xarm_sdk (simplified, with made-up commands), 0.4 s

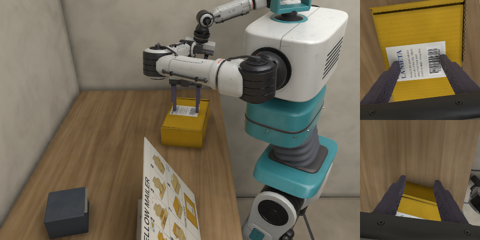R 525 -214 152, 13 14 -98, -88 -44 -18, 56. L 454 -45 94, 3 1 -100, -90 -44 -3, 82. Base. Camera -228 943 804, 49 -68 -54, -82 -57 -3
right.set_servo_cartesian([525.0, -213.7, 152.5, -169.7, 4.0, -62.9])
right.set_gripper_position(373)
left.set_servo_cartesian([453.9, -44.9, 94.4, -178.4, 0.0, -63.7])
left.set_gripper_position(544)
base.move(0.0, 0.0, 0.0)

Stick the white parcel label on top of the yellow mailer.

right.set_servo_cartesian([525.4, -213.8, 151.9, -169.7, 4.1, -62.9])
left.set_servo_cartesian([453.3, -44.0, 110.8, -178.6, 0.1, -63.8])
left.set_gripper_position(545)
